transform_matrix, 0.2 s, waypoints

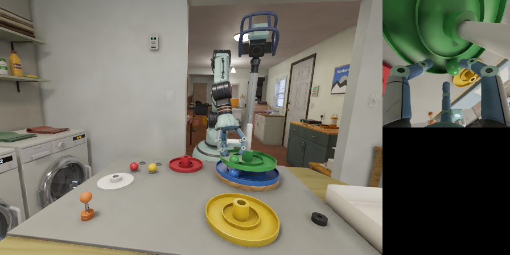R 462 35 119, 33 16 -93, 91 23 36, 60, tips 0 -38 147, 33 19 147, -32 19 147. Base. Camera 1110 -45 321, -98 -11 -17, -12 99 2
matrix: -0.270 0.905 0.328 0.462 0.961 0.230 0.156 0.035 0.065 0.357 -0.932 0.119; gripper: 0.060; thumb: 0.000 -0.038 0.147; index: 0.033 0.019 0.147; middle: -0.032 0.019 0.147
base: 0.000 0.000 0.000

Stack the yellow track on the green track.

matrix: -0.254 0.908 0.335 0.468 0.966 0.217 0.144 0.028 0.059 0.360 -0.931 0.160; gripper: 0.065; thumb: 0.000 -0.041 0.147; index: 0.036 0.021 0.147; middle: -0.035 0.021 0.147
